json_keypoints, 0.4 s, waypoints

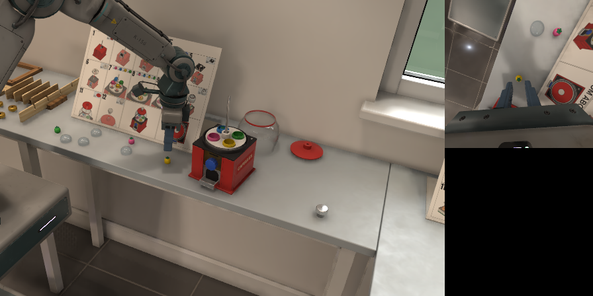R 311 443 65, -8 -4 -100, -48 88 0, 24. Base. Camera 780 -420 718, -29 78 -56, 92 39 7
{"arm": {"points": [320.5, 447.9, 185.0, 322.1, 423.8, 65.4, 300.8, 462.5, 65.4]}, "base": [0.0, 0.0, 0.000]}

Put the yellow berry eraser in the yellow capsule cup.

{"arm": {"points": [320.4, 447.1, 150.4, 322.1, 423.1, 30.8, 300.7, 461.7, 30.9]}, "base": [0.1, 0.0, 0.000]}
